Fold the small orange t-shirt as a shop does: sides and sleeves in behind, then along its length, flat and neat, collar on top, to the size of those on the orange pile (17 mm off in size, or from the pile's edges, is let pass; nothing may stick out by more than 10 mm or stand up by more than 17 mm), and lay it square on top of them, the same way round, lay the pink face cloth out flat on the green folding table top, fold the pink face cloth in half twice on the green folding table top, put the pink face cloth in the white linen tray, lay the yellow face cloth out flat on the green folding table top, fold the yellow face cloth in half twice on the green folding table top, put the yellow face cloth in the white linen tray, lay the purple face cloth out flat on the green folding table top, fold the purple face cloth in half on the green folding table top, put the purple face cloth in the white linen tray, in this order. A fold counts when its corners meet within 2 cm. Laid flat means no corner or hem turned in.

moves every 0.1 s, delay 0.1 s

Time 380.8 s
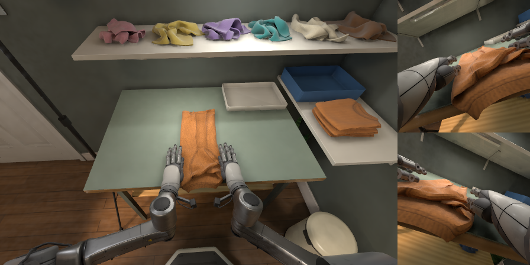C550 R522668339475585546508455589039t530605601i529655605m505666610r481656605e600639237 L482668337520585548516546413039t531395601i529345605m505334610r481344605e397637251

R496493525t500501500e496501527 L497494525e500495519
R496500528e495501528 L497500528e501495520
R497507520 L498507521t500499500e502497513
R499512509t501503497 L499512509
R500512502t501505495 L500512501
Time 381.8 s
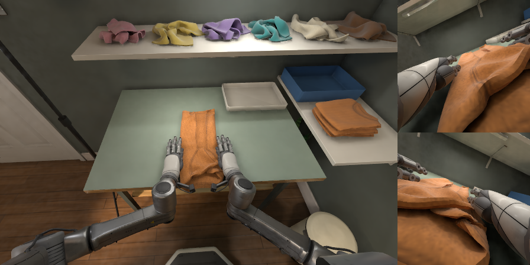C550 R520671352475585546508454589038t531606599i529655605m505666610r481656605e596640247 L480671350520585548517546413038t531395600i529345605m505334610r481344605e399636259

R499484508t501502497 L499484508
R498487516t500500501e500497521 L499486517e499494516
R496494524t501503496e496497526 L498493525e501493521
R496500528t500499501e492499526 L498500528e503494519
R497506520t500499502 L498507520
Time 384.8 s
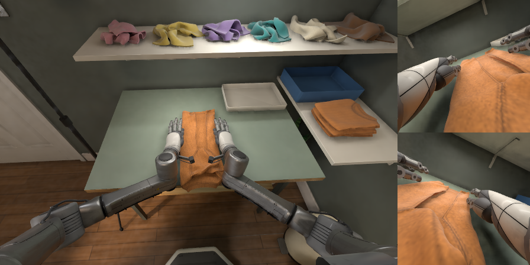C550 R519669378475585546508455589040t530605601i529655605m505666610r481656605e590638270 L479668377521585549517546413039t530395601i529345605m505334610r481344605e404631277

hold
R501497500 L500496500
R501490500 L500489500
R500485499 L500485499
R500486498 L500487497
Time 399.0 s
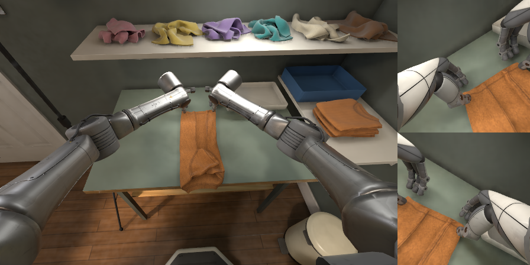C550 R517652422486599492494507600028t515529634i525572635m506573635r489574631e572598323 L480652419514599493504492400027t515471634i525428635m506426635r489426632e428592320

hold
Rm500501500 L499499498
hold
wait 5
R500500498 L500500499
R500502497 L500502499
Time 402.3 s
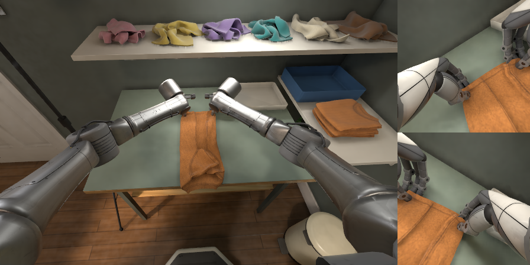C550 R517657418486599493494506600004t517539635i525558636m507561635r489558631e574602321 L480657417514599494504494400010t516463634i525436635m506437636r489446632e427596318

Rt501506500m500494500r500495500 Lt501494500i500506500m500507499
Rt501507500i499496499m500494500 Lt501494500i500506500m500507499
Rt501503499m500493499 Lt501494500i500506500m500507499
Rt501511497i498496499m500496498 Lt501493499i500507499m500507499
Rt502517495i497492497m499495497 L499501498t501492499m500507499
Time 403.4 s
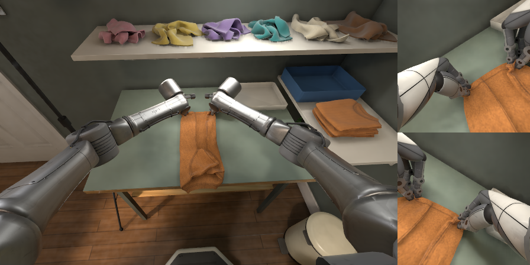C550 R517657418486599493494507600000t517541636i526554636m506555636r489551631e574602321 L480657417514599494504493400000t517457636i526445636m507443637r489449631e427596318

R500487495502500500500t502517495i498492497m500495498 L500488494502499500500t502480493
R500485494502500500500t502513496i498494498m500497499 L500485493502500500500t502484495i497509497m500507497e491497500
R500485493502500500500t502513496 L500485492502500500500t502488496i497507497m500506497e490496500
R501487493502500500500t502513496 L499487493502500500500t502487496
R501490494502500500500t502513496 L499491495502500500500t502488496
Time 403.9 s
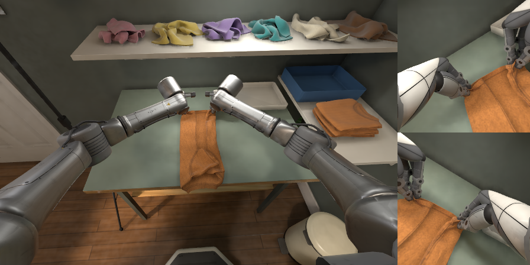C550 R518651416486599496494504600000t517541636i526554636m507555636r489551631e578602320 L480651414514599497505497400000t517457636i527446636m507444637r489449631e421595317

R500494496 L499495496t502487496i498506498
L500497498t502487496
L500498499t502487496
Lt502487496
Lt502487496
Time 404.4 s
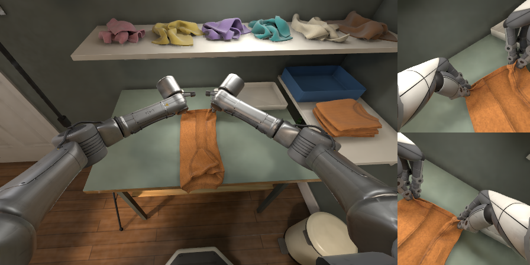C550 R518648415486599497494502600000t517541636i526554636m507555636r489551631e580602319 L480649413514599499505498400000t517458636i526446636m507444637r489449631e419596317

R500496496 L500496496t502487496
R500491492501501500500 L500491492501500500500t502487496
R501485487502501500500 L500485487502500499500t502487496
R501480482503500501500 L500480482503500499500t502487496
R501479478503500501500t502515496m500496498 L501478478503499500500t502485496i498507497m499506497
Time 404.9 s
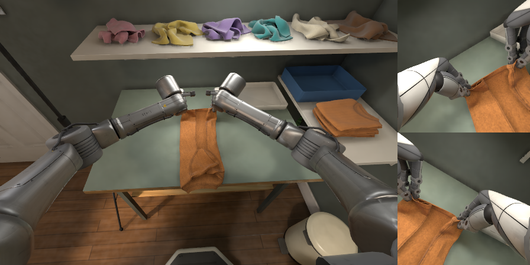C550 R518644411486599500495499600000t517541636i526554636m507555636r489551631e583603317 L480644409514599501505501400000t517458636i526446636m507444637r489449631e416596315

R501479476503500501500t502516495i498492497 L501479476503499500500t502484495i497508497
R501479475503500501500t502518495m499495498 L502479476503500500500t502482495i497509497m499507497
R501479475503501500500t502519494i497491497e514500493 L501480475503500500500t502481494
R501481474503501500500t502520493i497490496m499494497 L501481473503500499500t503480493i497510496m499508496
R501482473503500500500t502520493i496489496 L501482473503499499500t503479493i496511496e488501494
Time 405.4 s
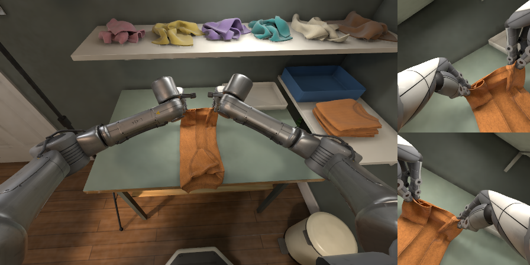C550 R519633398484599507497492600000t517542636i526555636m506555636r489551631e592605312 L481633397515599509506508401000t517457636i526445636m507444637r489449631e407598311

R500485472503500500500t503521493i497489496 L502485472503499500500t502480493
R501488472503500500500t503521493m500494497 L501488472503500501500t502480493
R501492471503500500500t503521493 L501492471503500500500t502480493
R501493469503501500500t503521493 L502494469503500500500t502480493
R501495468503501500500t503521493 L502494468503500501500t502480493
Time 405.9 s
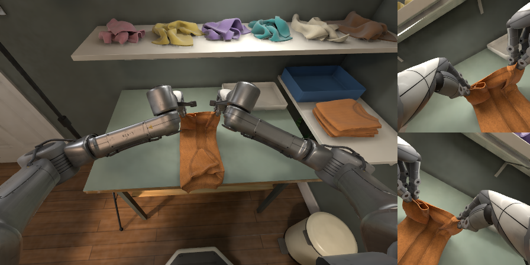C550 R519626383484598514497485599000t517542636i526554636m507555636r489551631e599609306 L482626382515598516508515401000t517457636i525445636m506444637r489449631e401601306

R501496468503500500500t503521493e509507487 L501495468503499501500t502480493e494506492
R501496468503500500500t503521493e509506487 L501497467503499500500t502480493e494507491
R500497468503500500500t503521493e506508486 L501498468503500500500t502480493
R500500468503500500500t503521493e505510485 L501499468503500501500t502480493
R500502468503501500500t503521493e505511484 L502502469503499501500t502480493
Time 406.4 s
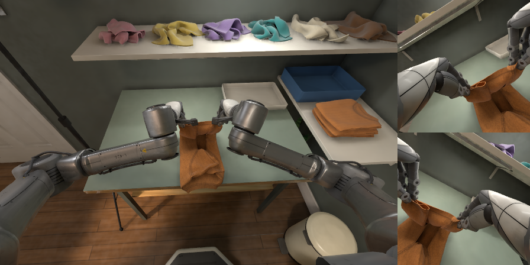C550 R520624367483596521498478598000t517542636i526554636m507555636r489551631e604614298 L482624365514596523508522403000t517457636i525445636m506444637r489449631e397606301

R501505469503501500500t503521493 L502506469503499500500t502480493
R501509469503500500500t503521493 L502509469503500500500t502480493
R501512469503500500500t503521493 L501512469504500500500t502480493
R501514470503501500500t503521493 L502514470504499500500t502480493e499514484
R501515471503501501500t503521493 L502515471503499500500t502480492
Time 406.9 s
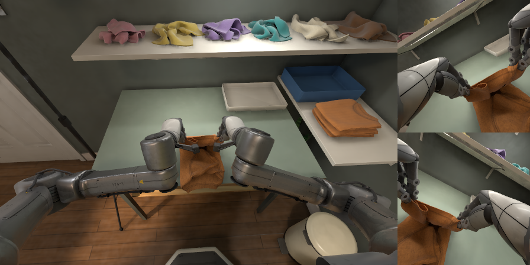C550 R521627352483595527500472596000t517542636i526554636m507555636r489551631e606621286 L483628350514595529509528405000t517457636i525445636m506444637r489449631e396614292

R501515473504500501500t503521493e506511474 L501515473503500500500t502480492
R501516474504500500500t503521493e506509475 L501516473503500500500t502479493
R500517474503500500500t503521493e505509473 L501517474503499500500t502481494i498510496m500507497
R500518476503501501500t502519493i496491496e504508472 L501518477503499500500t502483495i498509497m500506497
R500518479503501501500t502514496i497493498m499495498 L501518480503500500500t502484495i498509497
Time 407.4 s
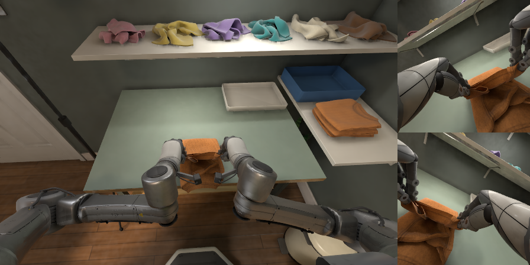C550 R521636338483592534501466594000t517542636i526554636m507555636r489551631e609627271 L484636336514592536511535407000t517457636i525445636m506445637r489449631e396622282

R501516483502500500500t502513496m500496498 L501516483502500500500t502488496i499507497m500505497
R501513488501500500500t502513496m500496498 L500512487502500500500t502487496
R500508492t502513496 L500508492t502488496
Rt502513496
Rt502513496
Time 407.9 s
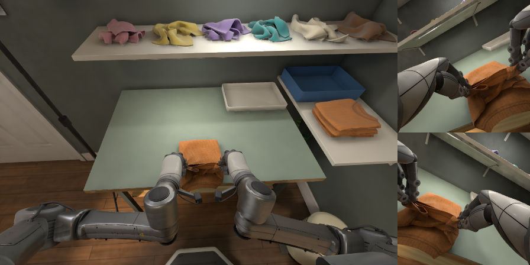C550 R522644330482591538502462593000t517542636i526555636m507555636r489551631e611630260 L484644329514591540511539408000t517457636i527445636m507444637r489449631e395627275

R500500499t502513496 Lt502488497
R500500499501500500500t502513496 Lt502488497
Rt502513496
Rt502513496 Li497507498
R500499499t502513496
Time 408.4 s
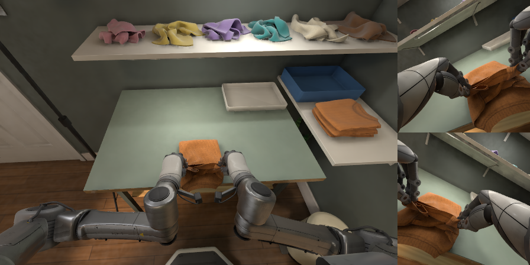C550 R522644330482591538502462592000t517542636i526555636m507555636r489551631e611630260 L484644329514591540511538408000t517457636i527445636m507444637r489449631e395627275

Rt502513496
Rt502513496 Lt502488496
Rt502513496 Lt502488496
Rt502513496 Lt502488496
Rt502513496
Rt502513496
Rt502513496
Rt502513496
Rt502513496
Rt502513496
Rt502513496 L500500498
R500500497t502513496 L500501497
R500501495t502513496 L500502495501499500500
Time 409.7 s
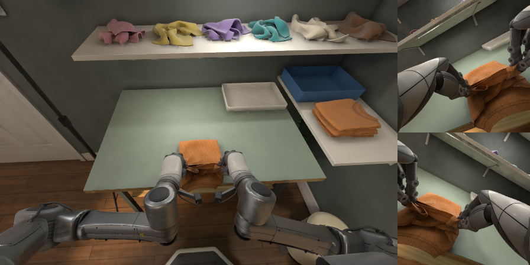C550 R522644330482591538502462592000t517542636i526555636m507555636r489551631e611630259 L484644328514591540511538408000t517458636i525446636m507444637r489449631e395627275

R500503492501500500500t502513496 L500503492
R500505490502500500500t502513496 L500505491502500500500e498501496
R500506490t502513496 L500506490502500500500
R500507490502500500500t502513496 L500506490502500500500
R500507491t502513496e503500492 L500506491
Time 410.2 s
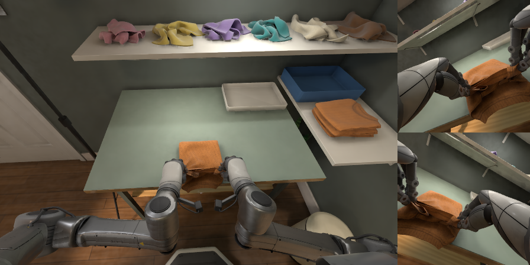C550 R522646327482590540502460592000t517542636i526555636m507555636r489551631e611631255 L484647325513590542512541409000t517458636i525446636m507444637r489449631e395628272

R501507492502501500500t502513496e503500493 L500507491502500500500
R501507493502501500500t502513496 L500508491
R500508493502500501500t502513496 L500508492502499500500
R499507494t502513496 L500507493
R500504496501500500500t502513496 L500504495501500500500
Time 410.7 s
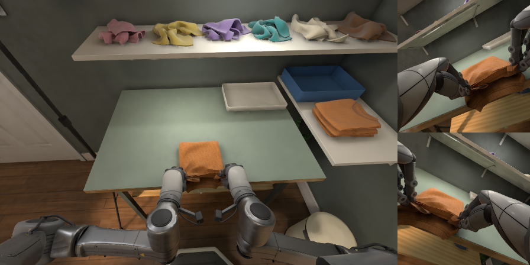C550 R522651322482588544503456590000t517542636i526555636m507555636r489551631e613631250 L485651320513588545512544411000t517458636i525446636m507444637r489449631e395630268

R500502498t502513496
Rt502513496
Rt502513496 L500500499
Rt502513496
Rt502513496
Rt502513496
Rt502513496
R500500500t502513496
Rt502513496
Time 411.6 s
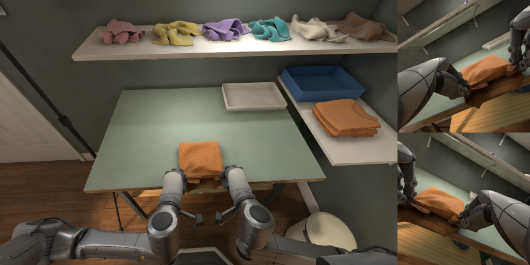C550 R522652322482588544503456590000t517542636i526555636m507555636r489551631e613631249 L485652320513588546512544411000t517458636i525446636m507444637r489449631e395631266

Rt502513496
Rt502513496
Rt502513496
Rt502513496
Rt502513496
Rt502513496
R499499497t502513496 L500500497
R500500496t502513496 L500500496
R500501496t502513496 L500500496
R500501496t502513496 L500501496
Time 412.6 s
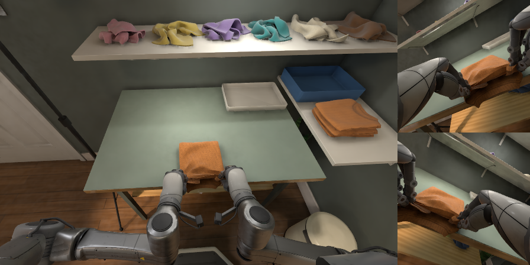C550 R522652322482588544503456590000t517542636i526555636m507555636r489551631e613631248 L485652319513588546512545411000t517458636i525446636m507444637r489449631e395631266

Rt502513496
Rt502513496
Rt502513496
Rt502513496
R500499499t502512496
R500498497t501507498i499497499m499500499r500505500 L499498498t501492497i499502499m499501498r500496501
R500497496t499497498i500508500m500509499r500512501 L499497496t499503499i500491501m499492499r500491500
R500497495t498489498i499514500m500516500r500515500 L500497495t498511499i500485501m499486500r500478502e500499502
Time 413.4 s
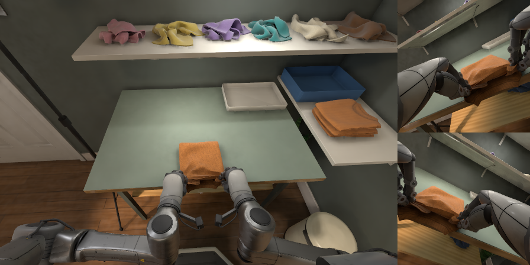C550 R522652320482588544503456590000t517542636i526555636m507555636r489552631e613631247 L485653318513588546512544411000t517458636i525446636m507444637r489448631e395631265

R500497495t498487499i499514499m500515500r500516500 L500497495t498513499i500485500m500486500r500483501
R500497496i499511500m500508500r500510499 L500497495i499490499r500490500
R500497496i500505500 L500497495
R500495494t500499500 L501494494
R500491493 L500491493
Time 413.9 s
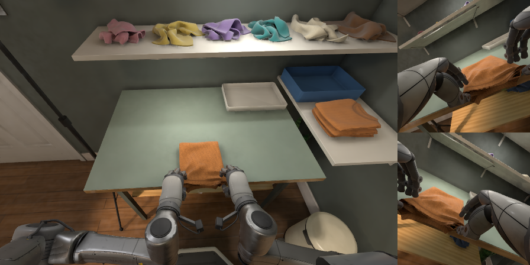C550 R522651318482588544503456590026t515530634i525572636m507572635r489572631e613631246 L485651316513588546512545411025t515470634i525429635m507428636r489428632e395631265

R500487493e499501502 L500487493
R500485494e499501503 L500485495
R500489497e498501502 L500489497
R500495499e499500501
Re499500501
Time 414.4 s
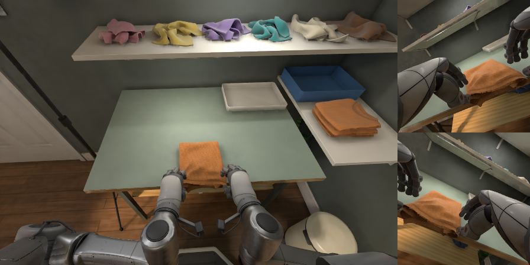C550 R522645316482588544503456590026t515529634i525572636m507572635r489572631e613631246 L485645313513588546512544411026t515471634i524428635m507428636r489428632e396632265

hold
hold
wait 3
R500493501499500500500 L500493501499500500500
R500486503497500499500 L501486504497500501500
R500482506495500498500 L501482508495501501500e508501507
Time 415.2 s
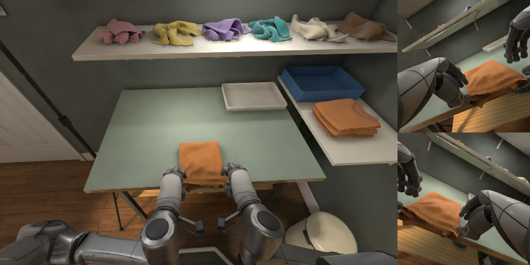C550 R523643316482589543503457590026t515529634i525572636m507572635r489572631e612631246 L485643314513589545512543411026t515471634i524428635m507428636r489428632e397632266

R500482510494499498500 L500482512494501501500e510502504
R499485512494499498500 L499485514494501501500e508500507
R499490514494499499500 L499490515494501500500e505497512
R498493517494499499500e495497529 L498493518494501500500e501494515
R497494521494499498500e494495531 L497494521494501501500e500491517
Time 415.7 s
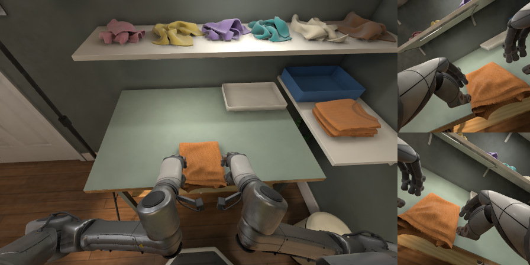C550 R522636322484593533501466594026t515529634i525572636m507572635r489572631e608632258 L485637320513593535510533406026t515471634i524428635m507428636r489428632e401632270

R496495524494499498500e492495531 L496495523495501501500e498490517
R495496525494499499500e492494529 L495496524495501500500e497490516
R496497520496500500500e494495522 L496497519496500500500e497492512
R497497513498500500500 L497497513498500500500
R499498505 L498498506499500500500
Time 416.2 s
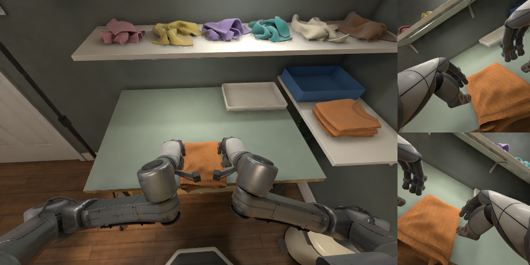C550 R520635334485596522498478597026t515529634i525572636m507572635r489572631e605629272 L483635332512596524508523403026t515471634i524428635m507428636r489428632e400627278

R500498500500500500500
R500499499
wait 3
L500500499
hold
hold
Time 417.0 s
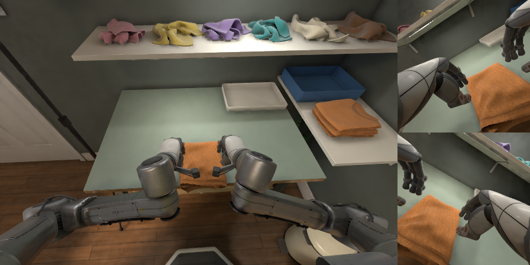C550 R520635335485597522498478598026t515529634i525572636m507572635r489572631e604629274 L483635333512597523508522403026t515471634i524428635m507428636r489428632e400627279

hold
R500500499 L500500499
hold
Re501496498 Le498495498
Re502493496 Le497492496
R500500499e502491495 L500500499e497491495
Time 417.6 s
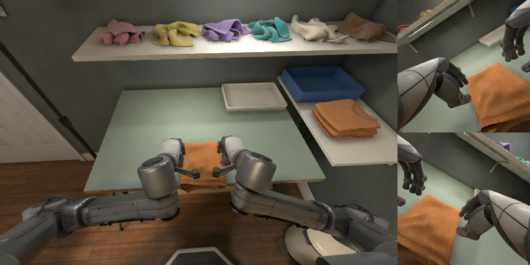C550 R520636335485597522498478598026t515529634i525572636m507572635r489572631e604630274 L483636333512597523508522403026t515471634i524428635m507428636r489428632e399627278

Re502490494 Le497490494
Re502488493 Le496488493
Re502486492 Le496487492
Re502485491 Le496486492
Re502484491 Le496484492
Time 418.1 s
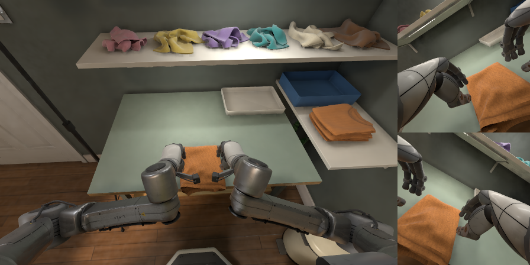C550 R520642335485597521498478598026t515529634i525572636m507572635r489572631e606630270 L483643333512597523508522403026t515471634i524428635m507428636r489428632e398628275

Re502482491 Le496483491
Re502481491 Le497482491
Re501481491 Le497482492
R500500499e501482492 Le498482492
Re500482492 Le498482492
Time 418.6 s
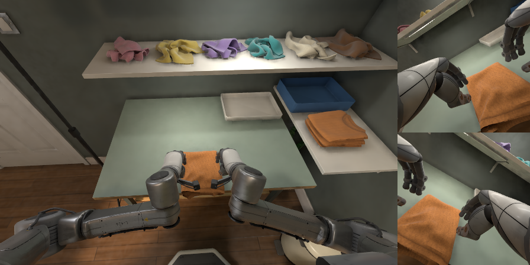C550 R520655335485597521498478598026t515529634i525572636m507572635r489572631e607632265 L483655334512597523508522403026t515471634i524428635m507428636r489428632e397631271

Re500482492 Le498482493
Re500482493 Le499482493
Re499482494 Le499482494
Re499482494 Le500482494
Re499482494 Le500482494
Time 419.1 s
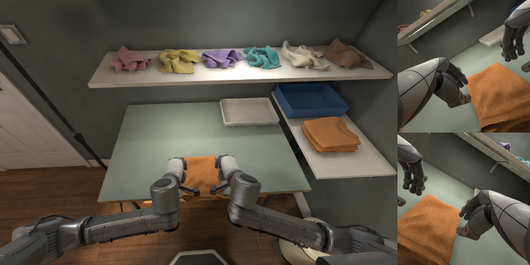C550 R520666336485597521498478598026t515529634i525572636m507572635r489572631e607633261 L483666334512597523508522403026t515471634i524428635m507428636r489428632e396632267

Re498482495 Le501482495
Re498483496 Le501483496
R500498499e498485497 Le501485496
Re498488497 Le501488497
Re498490498 Le501490498
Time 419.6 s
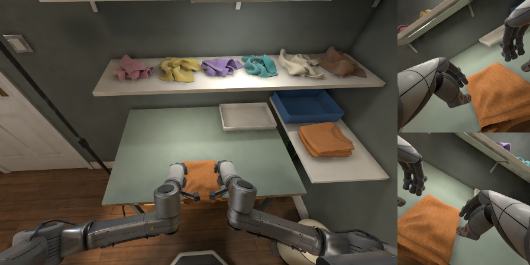C550 R520675336485597522498478598026t515529634i525572636m507572635r489572631e606634258 L483676333512597523508522403026t515471634i524428635m507428636r489428632e397633264

Re499492499 L499498499e500492499
Le500494499
hold
hold
hold
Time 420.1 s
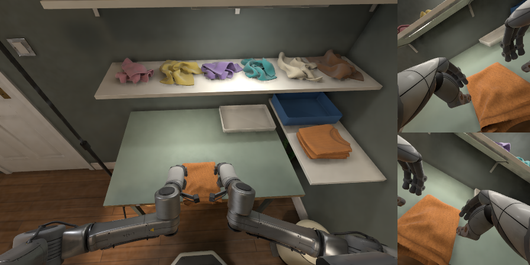C550 R520680335485597522498478598026t515529634i525572636m507572635r489572631e605634257 L483680333512597523508522403026t515471634i524428635m507428636r489428632e397633263

hold
R498499507498500500500t500498500i500502500m500502500r500503500 L500499507499500499500t500502500i500497500m500497500r500497500
R497499515497499501500t500497500i500503500m500503500 L499499516497501499500t500503500
R495501522495499501500 L498501523495501498500e500490519
R495503527494499501500r500501500 L498503527494501498500
R495503527494499501500 L498504527494501498500
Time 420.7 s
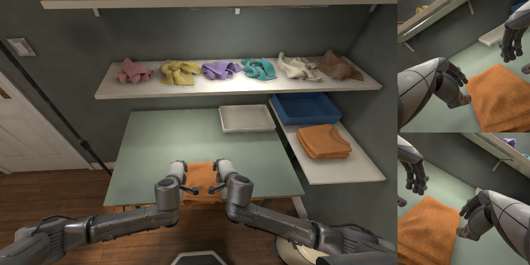C550 R519680341484597517498483598031t515527634i525574636m507574635r488575631e604633263 L482681340514597519507518402031t515473634i524426635m507425636r489425632e397631268

R496504524494499501500 L499505524494501498500
R497506522494499501500e493493527 L499506521494501499500
R497508520494499500500e493493525 L499507520495501499500
R498512518495499500500e491496520 L499512518495501499500
R498516515496500500500e490497516 L499516515495500500500
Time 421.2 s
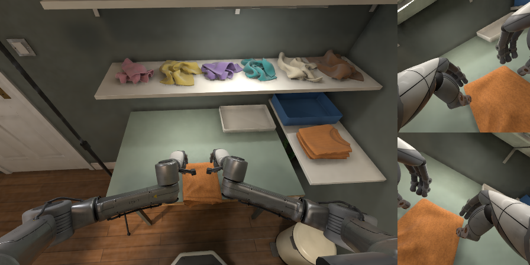C550 R517685354483598504496495600032t515527634i525575636m507575635r488575631e600630276 L482685353517598507506506400032t515473634i524425635m507425636r489425632e399627278

R498514510497500500500e492498511 L500514511497500500500
R499509506 L500510506
R500505501499500500500 L500504501500500500500
L500500499
hold
